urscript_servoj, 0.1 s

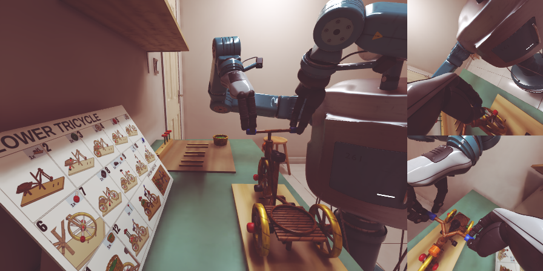R joints 115 60 -63 103 107 -84 12, 520 -228 1025, -13 14 -98, 76 65 -1, 0, tips 16 41 122, 21 62 127, 5 47 120. L joints 129 -8 -83 59 141 -89 -83, 438 -137 1021, 11 -16 -98, 89 45 3, 9, tips 15 -33 124, 21 -53 124, 5 -60 126. Torso joints 136. Base. Camera 923 10 1121, -69 -67 -25, -69 72 -1
servoj([1.9989, 1.0464, -1.0995, 1.8011, 1.8708, -1.4589, 0.2042]) # right
rq_move(255) # right
set_thumb([0.016, 0.041, 0.122]) # right
set_index([0.021, 0.062, 0.127]) # right
set_middle([0.005, 0.047, 0.120]) # right
servoj([2.2543, -0.1397, -1.4500, 1.0237, 2.4564, -1.5511, -1.4442]) # left
rq_move(232) # left
set_thumb([0.015, -0.033, 0.124]) # left
set_index([0.021, -0.053, 0.124]) # left
set_middle([0.005, -0.060, 0.126]) # left
set_torso([0.136])
set_base([0.000, 0.000, 0.0000])

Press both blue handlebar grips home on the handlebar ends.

servoj([1.9936, 1.0417, -1.1012, 1.8139, 1.8826, -1.4538, 0.2108]) # right
set_thumb([0.016, 0.043, 0.121]) # right
set_index([0.021, 0.052, 0.122]) # right
set_middle([0.005, 0.061, 0.127]) # right
servoj([2.2545, -0.1427, -1.4517, 1.0078, 2.4446, -1.5364, -1.4519]) # left
rq_move(255) # left
set_index([0.020, -0.040, 0.119]) # left
set_middle([0.004, -0.060, 0.126]) # left
set_base([0.000, 0.000, 0.0003])
